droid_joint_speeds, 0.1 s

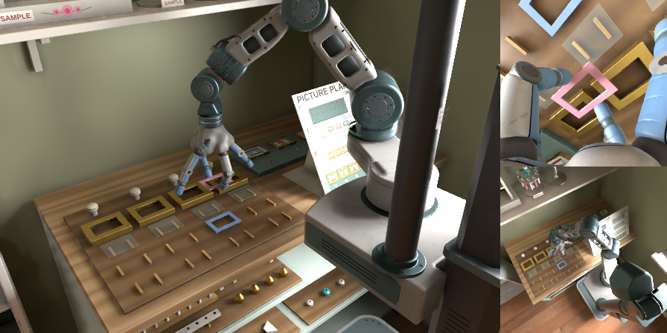R joints 28 -73 31 105 0 45 44, 484 199 74, 0 0 -100, 100 1 0, 51, tips 0 -35 157, 111 0 148, 0 36 157, -112 0 147. Torso joints 545. Base. Camera -375 694 645, 72 -51 -48, -59 -80 -4

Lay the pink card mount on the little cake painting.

[0.38, 0.12, -0.02, 0.05, 0.01, -0.03, -0.51, 0.77, 0.000, 0.000, 0.000, 0.000, 0.000, 0.000, 0.000, 0.000, 0.000, 0.000, 0.000, 0.000, -0.001, 0.000, 0.000, 0.00]
